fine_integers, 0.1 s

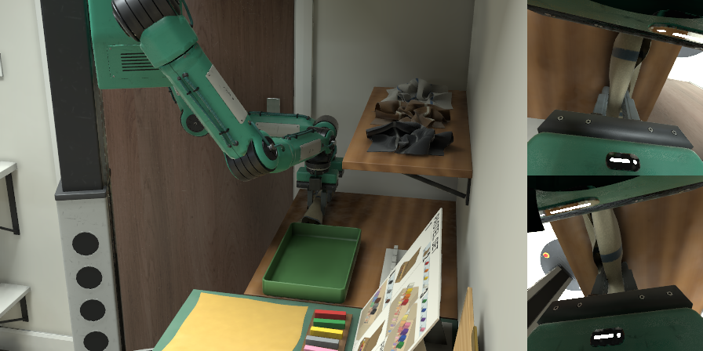R 502 63 828, 0 0 -100, 93 -37 0, 24. L 543 163 826, -1 0 -100, -93 36 1, 24. Base. Camera 113 -1744 1629, 12 93 -35, 99 -13 -1
50194,6259,82761,-25983,-17637,39,2363,54330,16296,82601,17676,-25892,-25,2374,0,0,0

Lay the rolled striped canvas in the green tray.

50557,6081,82791,-26004,-17667,-40,1679,54756,16014,82764,17750,-25924,103,1664,2,3,-1
